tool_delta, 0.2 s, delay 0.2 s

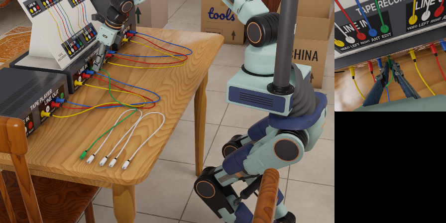R -275 759 1805, -39 91 13, 31 0 95, 11. Base. Camera 1571, -1 47 88, 100 1 0

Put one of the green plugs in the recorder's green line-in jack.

R507501504500502500489 B500500500
